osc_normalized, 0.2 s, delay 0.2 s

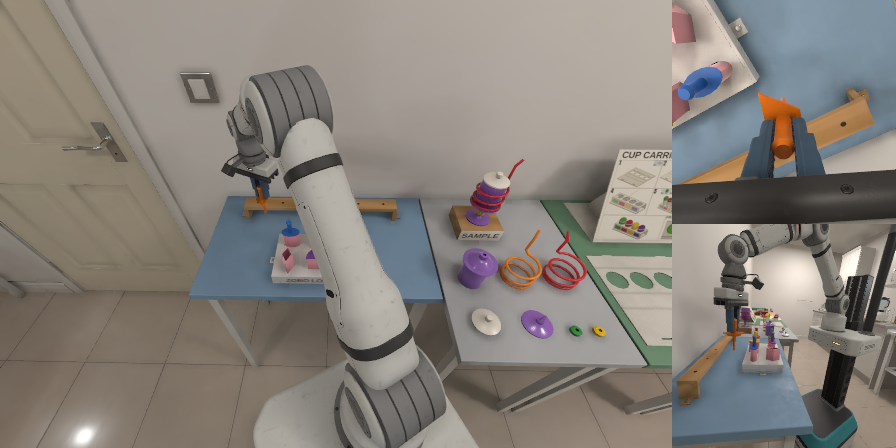R 680 43 189, 1 0 -100, 76 65 1, 15. Base. Head -25 48. Camera -4 117 768, 61 -28 -74, -42 -91 0

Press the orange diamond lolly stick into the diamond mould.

[-0.291, -0.013, -0.004, -0.009, 0.006, -0.100, 0.85, 0.000, 0.000, 0.000, 0.000, 0.000]
